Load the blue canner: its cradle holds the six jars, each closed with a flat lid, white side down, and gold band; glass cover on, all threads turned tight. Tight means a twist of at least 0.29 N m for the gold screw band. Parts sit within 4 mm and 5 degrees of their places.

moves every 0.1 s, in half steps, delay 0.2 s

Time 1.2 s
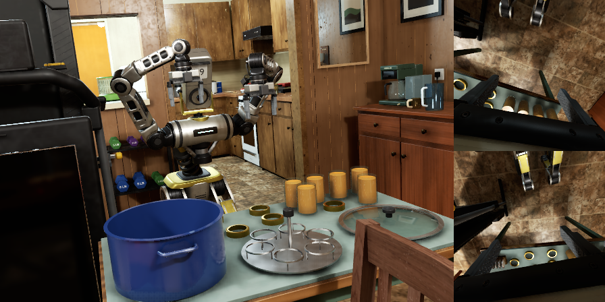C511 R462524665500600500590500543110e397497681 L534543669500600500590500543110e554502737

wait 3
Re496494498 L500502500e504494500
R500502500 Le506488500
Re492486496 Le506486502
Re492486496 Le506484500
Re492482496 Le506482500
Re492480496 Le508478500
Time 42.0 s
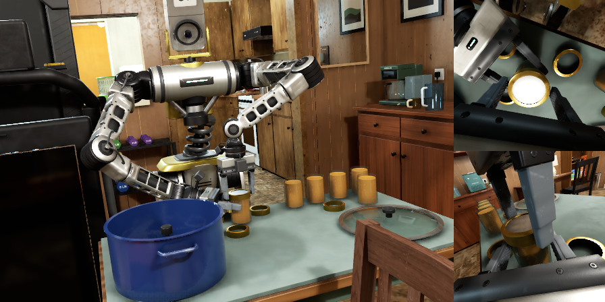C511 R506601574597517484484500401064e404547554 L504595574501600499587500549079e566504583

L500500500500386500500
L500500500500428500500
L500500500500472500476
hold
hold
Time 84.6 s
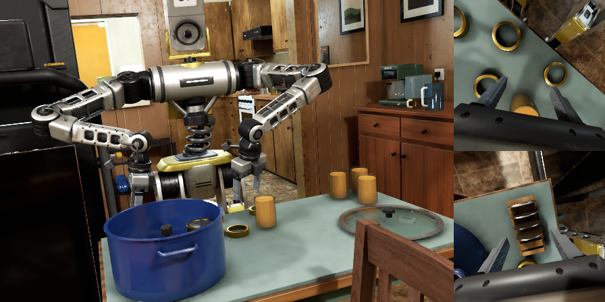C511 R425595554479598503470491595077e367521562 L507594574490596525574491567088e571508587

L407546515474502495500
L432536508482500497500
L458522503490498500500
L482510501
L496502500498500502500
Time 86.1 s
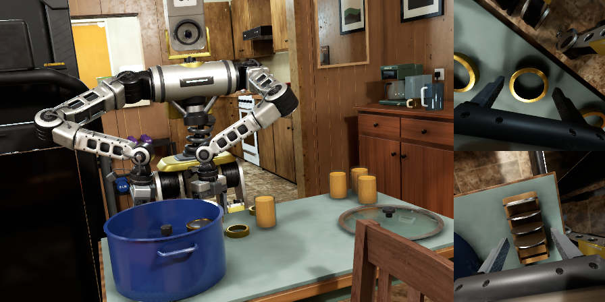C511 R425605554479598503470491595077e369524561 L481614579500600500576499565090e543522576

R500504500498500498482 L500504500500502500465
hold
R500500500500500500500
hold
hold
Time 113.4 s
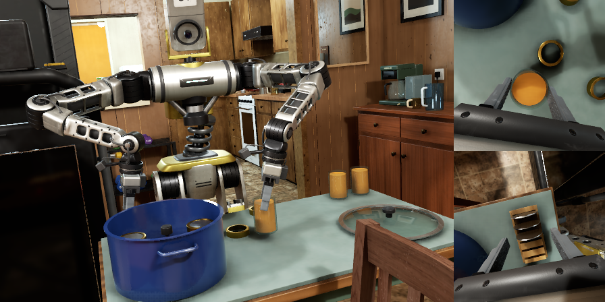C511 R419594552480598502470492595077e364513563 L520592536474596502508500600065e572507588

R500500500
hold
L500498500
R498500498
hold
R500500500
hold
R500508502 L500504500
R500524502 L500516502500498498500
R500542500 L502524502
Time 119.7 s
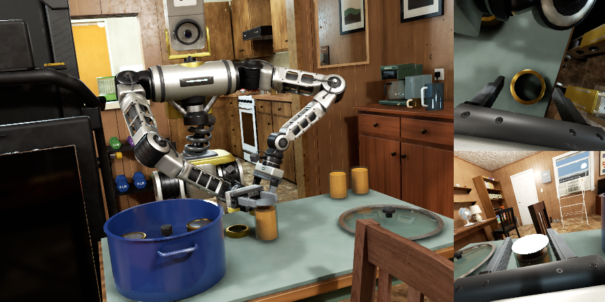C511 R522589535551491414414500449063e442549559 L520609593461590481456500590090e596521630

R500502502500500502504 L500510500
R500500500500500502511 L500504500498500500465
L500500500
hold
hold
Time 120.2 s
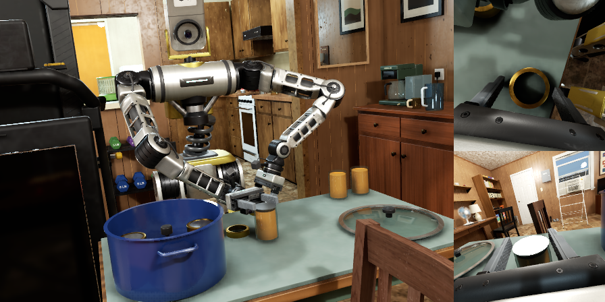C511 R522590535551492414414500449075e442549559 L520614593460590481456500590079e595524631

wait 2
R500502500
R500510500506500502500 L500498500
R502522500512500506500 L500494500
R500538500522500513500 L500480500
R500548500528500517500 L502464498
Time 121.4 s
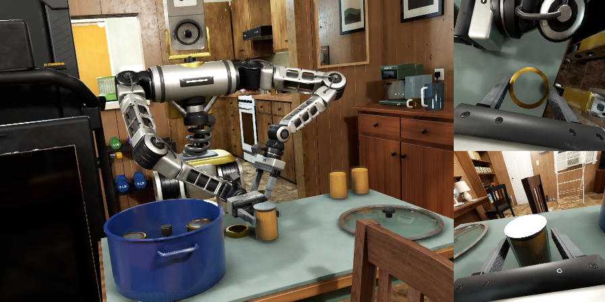C511 R522601535550517415414500449078e441550559 L522598590462590480452499588071e597518634

L527418409516452492500
L523438393516442490500e482470419
L514458382514434490500e469478401
L500484376510430488500e453488387
Re504496498 L486506376508430488500
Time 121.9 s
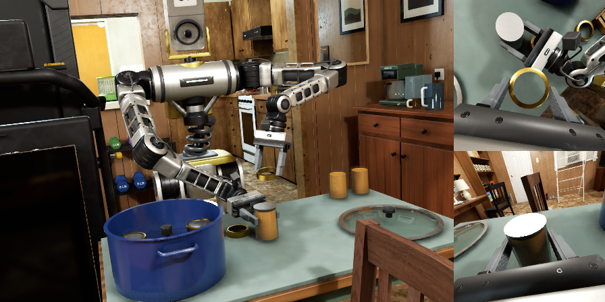C511 R522601535550518415414500449065e440550559 L528576566478595480419493558071e596507623

L475526387506436490500
L471536405502444492500
L478536435498460494500
L485526462498476496500
L492516484
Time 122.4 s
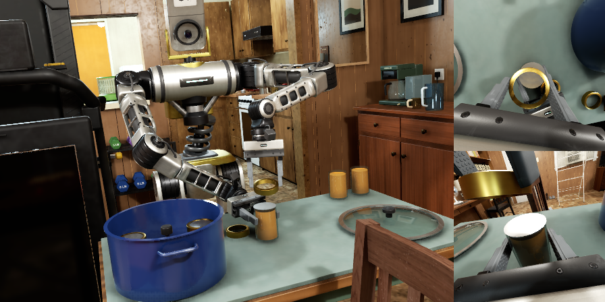C511 R522601535550518415414500449065e441549558 L523580538498598480400499504071e580508595

hold
hold
L502502500500500500500
hold
hold
L500508500498500500500
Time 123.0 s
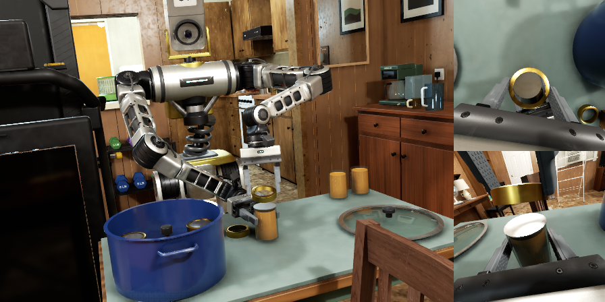C511 R522601535550518415414500449065e441549558 L521583534500598479400500497071e575510590

L500516500
L502522502498500500500
L500520502
L500518500
L500516500
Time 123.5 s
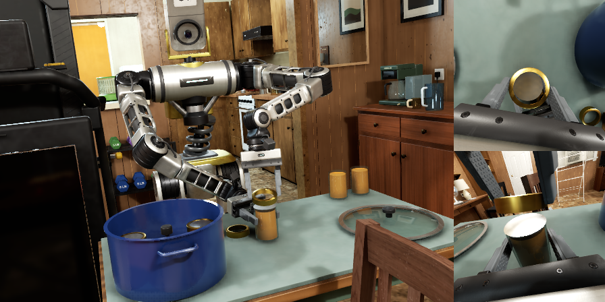C511 R522601535550518415414500449065e441549558 L521585534501598478400500497071e575512590

L500516500
L500512502
L500506506498500500500
L500502512494500500500
L500504510484500500500
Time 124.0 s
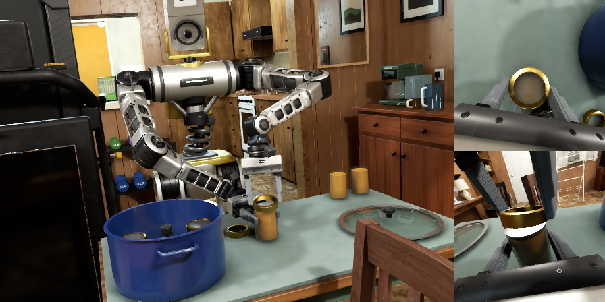C511 R522601535550518415414500449065e441549558 L521590534501597478400500497071e574514590

L500506504474500499500
L500506502472500501500
L498506502476500501500
L498506500484500500500
L500508500492500498500
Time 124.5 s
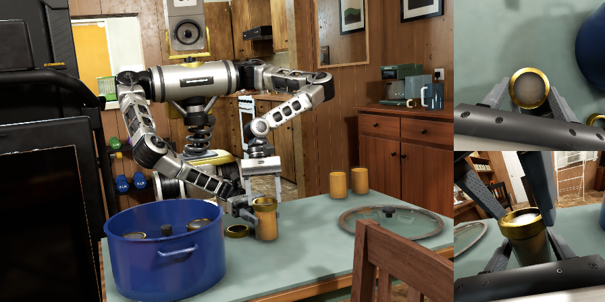C511 R522601535550518415414500449065e441549558 L521591536501593462400500497071e578516595

L500504498496500500500
hold
hold
L500500500500500500500
hold
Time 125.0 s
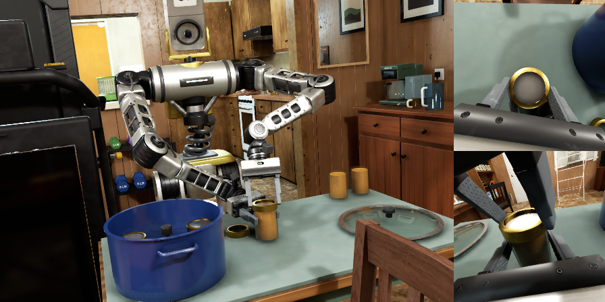C511 R522601535550518415414500449065e441549558 L521592536501589454400500497070e579518596

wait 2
L500502500502500500512
L500506500502496502500
L500506500504486508500
L500502500508472514500
L500500500513448524500
L500502498517426531500
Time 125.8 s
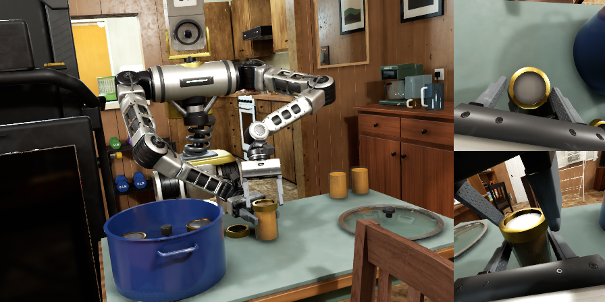C511 R522601535550518415414500449065e441549558 L521592536501590456400497493082e579519596

L500502500521414533500e488516494
L500502500521410531500
L500500500521406529500
L500502502521404525500
L500502502521404521500
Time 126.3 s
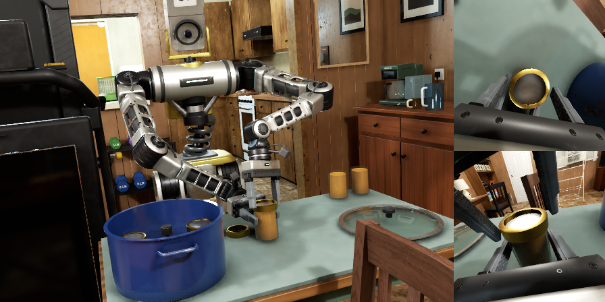C511 R522601535550518415414500449065e441549558 L521593536501596471429480432082e576523596

L498502502522404517500e478512485
L500500500522406511500
L500498500520412507500
L500500500516432504500
L500500500510454502500
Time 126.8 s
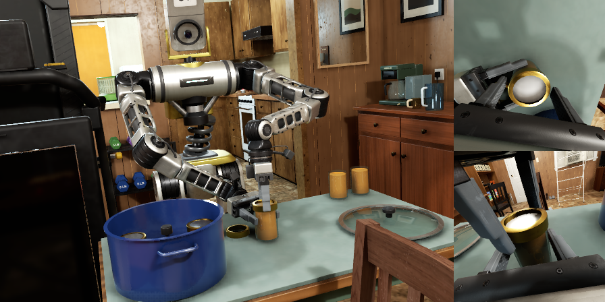C511 R522601535550518415414500449065e441549558 L521593536500600491511492401082e571528593

L500500500504478500500
L500500500502494500473
L500500500500500500500
hold
hold
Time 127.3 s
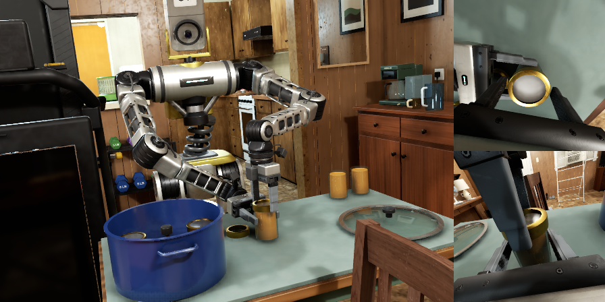C511 R522601535550518415414500449065e441549558 L521593537499600500547501412071e568530591

hold
hold
L500500500500550498500
L500500500498600498500
L500500500498620498500
R500500500500500500500 L502500500498620500500
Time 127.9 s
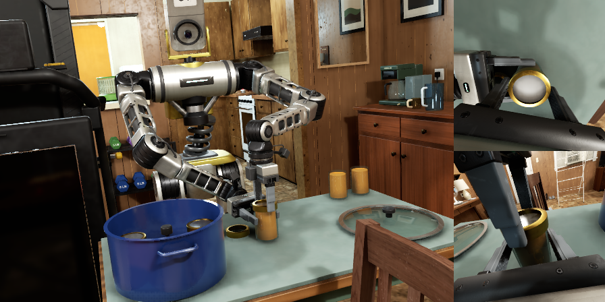C511 R522601535550518415414500449065e441549558 L521593537500600500524500403071e568529591

L500500500500622500500
L500500498500622500500
L500500500500622500500
L500500500498622500500
L500500500498622500500
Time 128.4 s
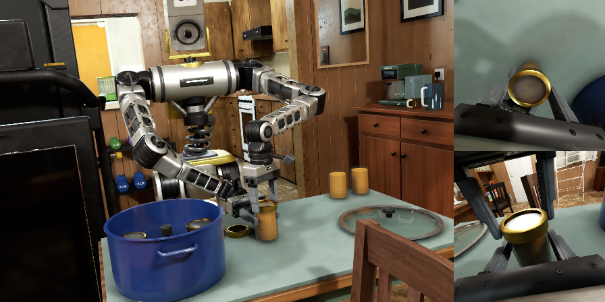C511 R522601535550518415414500449065e441549558 L521593537500600500424500435071e568525590

L500500500500622500500
L500500500500622500500
L500500500500622500500
L500500500500622500500
L500500500502622500500
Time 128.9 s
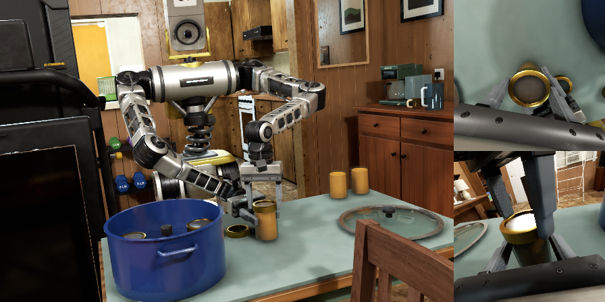C511 R522601535550518415414500449065e441549559 L521594537500600500408500540071e569522588

L500500500502622500500
L500500500500622500500
L500500500500622500500
L500500500502622500500
L500500500502622500500
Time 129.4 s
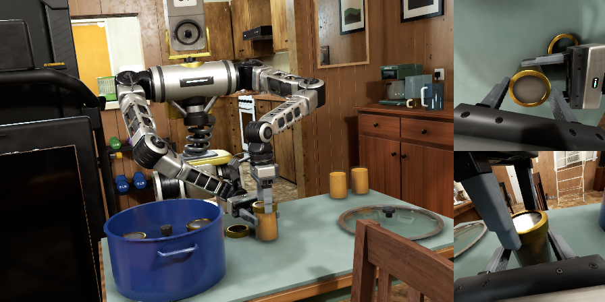C511 R522601535550518415414500449065e441549559 L521594536500600500495500600071e569520587

L500500500502622500500
L500500500502622500500e498486496
L502500500500622500500
L502500500500622500500
L502500500500622498500
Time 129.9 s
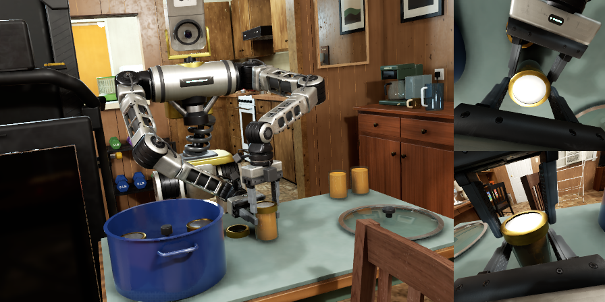C511 R522601535550518415414500449065e441549559 L521594536500600500588500548071e568517587

L500500500500622498500
L500500500500614498500
L502500500500572498500
L502500500500528498510
L502500500500504498508
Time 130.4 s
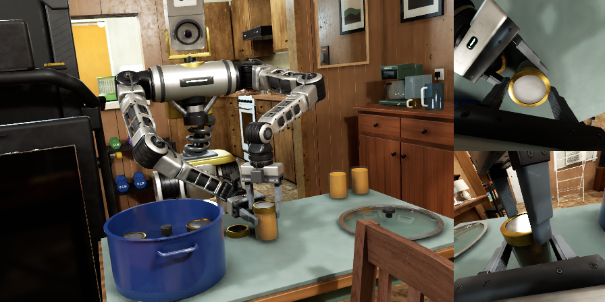C511 R522601535550517415414500449065e441549559 L521595536500600500585500448071e568515586

hold
hold
L498500500500492500500
L500500500500450500500
L500500500500406500500
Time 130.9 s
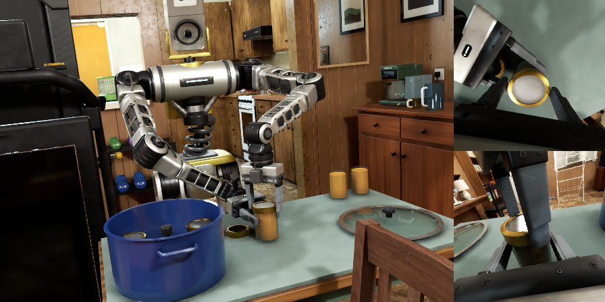C511 R522601535550517415414500449065e441549559 L522595536501600500583499444079e568515586

L500500500500384500500
L500500502500378500500
L500500500500378500500e502502502
L500500500500378500500
L500500500500378500500
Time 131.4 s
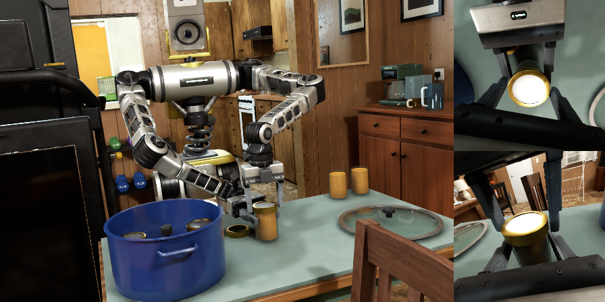C511 R522601535550517415414500449065e441549559 L521594537500600500595499530079e568517586

L500500500500378500500
L498500500500378500500
L500500500500378500500
L500500500500378500500
L500500500500386500500
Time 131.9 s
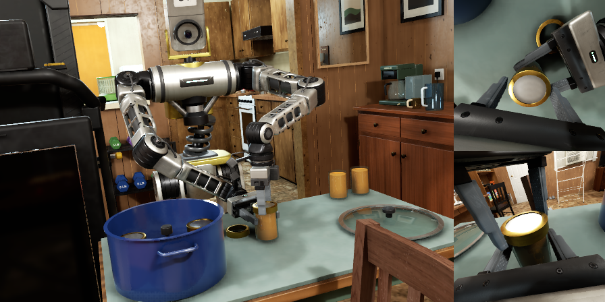C511 R522601535550517415414500449065e441549559 L521595536500600501515499599079e568518587

L500500500500428500500
L500500500500472500476
hold
hold
hold
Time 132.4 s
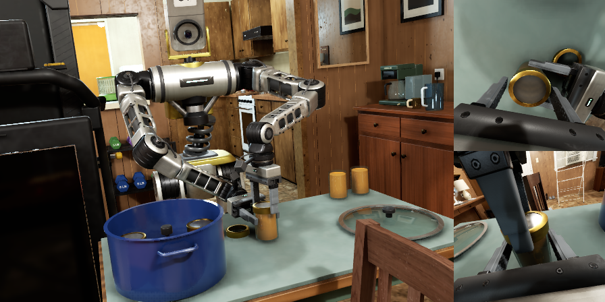C511 R522601535550517415414500449065e441549559 L521595536499600500451499587079e569521588

hold
hold
L500500500500508500500
L500500500500550500500
L500500500500596500500
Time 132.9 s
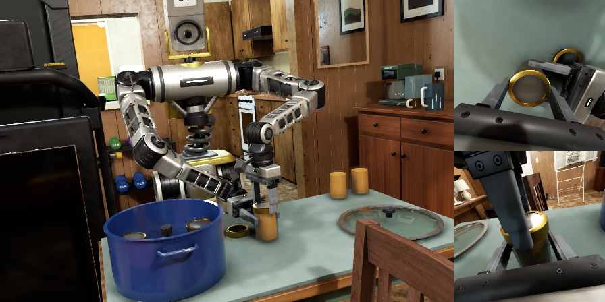C511 R522601535550517415414500449065e441549559 L521595537499600500451499587070e569521588

L500500500500618500500
L500500500500622500500
L500500500500622500500
L500500500500622500500
L500500500500622500500
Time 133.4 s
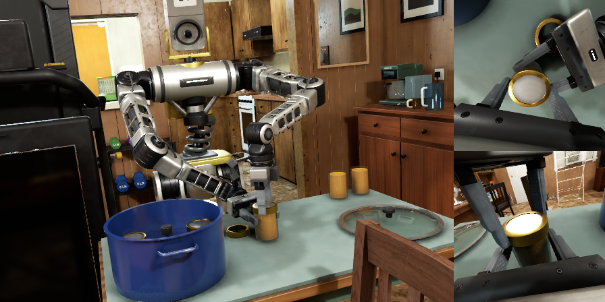C511 R522601535550517415414500449065e441549559 L521595537500600501539499592070e568519587

L500500500500622500500
L500500500500622500500
L500500500500620500500
L500500500500606500500e498488496
L500500500500586500500
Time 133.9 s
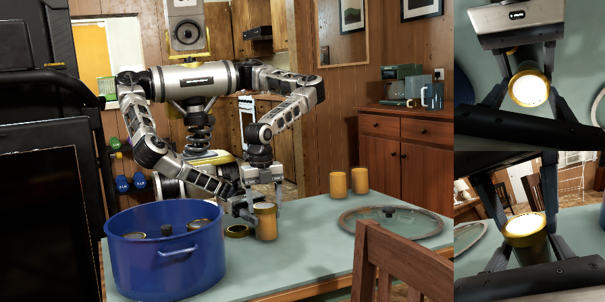C511 R522601535550517415414500449065e441549559 L521595536501600500600499506070e568517586

R500500502 L502500500500564500500
L502500502500548500500
L502500500500528500500
hold
hold
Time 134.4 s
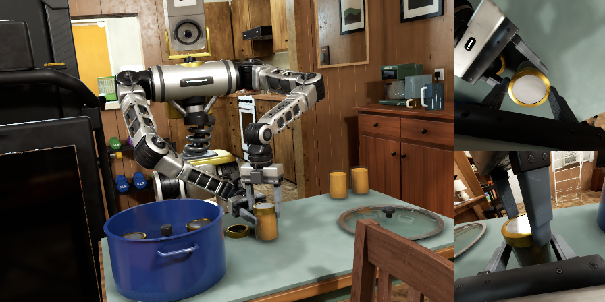C511 R522601535548518414413500451066e441550559 L521595537500600500586500449070e568515586

R500500500500494500520 L502500500500506500514
L502500500500508500500
hold
L498498500
L498488500
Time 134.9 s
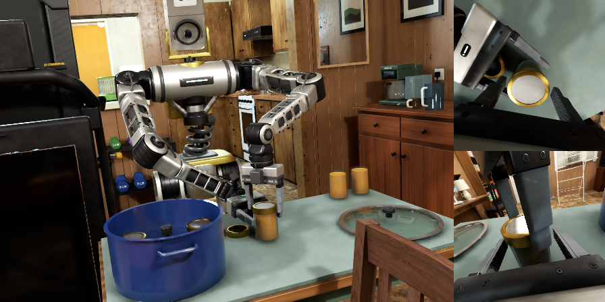C511 R522601535551517416414500449085e441549558 L522595536500600500583500445084e568515586

L500476500
L506472504500494500500
L512474514500484500500
L525478531500466500500
L543480545500448500500
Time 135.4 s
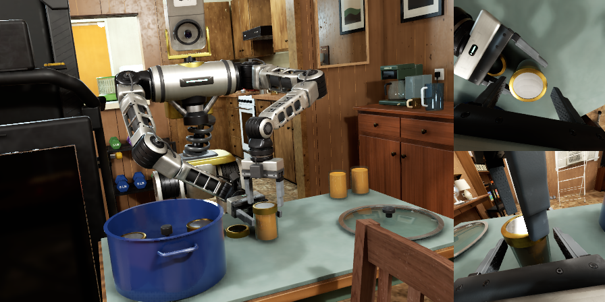C511 R522601535551518416414500448085e440549558 L522590537500600500585500447084e569513586

L558480562500426500500
L570480576500410500500
R502498502508500504500 L575482584500400500500
R502494502518500511500 L579484586502398500500e565484598
R500490498535500521500 L579488586502396500500e557482604
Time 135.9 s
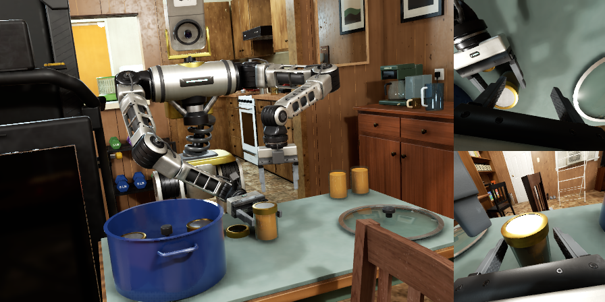C511 R522601535551518416415500448085e440549558 L536585552500600499600500506084e583509599

R498488498551500532500 L579490588502396500500
R498484502561500538500 L579494588500396500500
R498484504565500540500 L579498588500396500500
R498488504569500540500 L579502588502394500500
R498490506569500540500 L579504586502396500500
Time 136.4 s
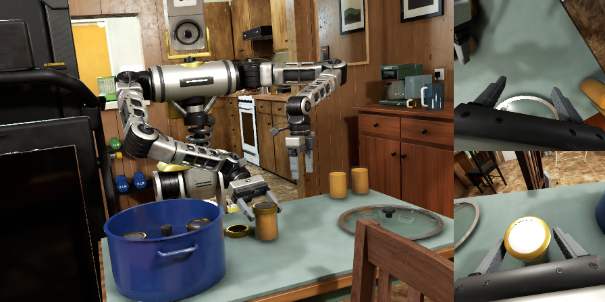C511 R522598535541562432414500448085e437539550 L558582576500600499552501585084e598506628

R498490508565500538500 L579506586502396500500
R498492508559500534500 L579510588500396500500
R498496508545500525500 L579514586500398500500
R498498506530500517500 L576516582502402500500
R498500504514500508500 L564516572502416500500e476490571
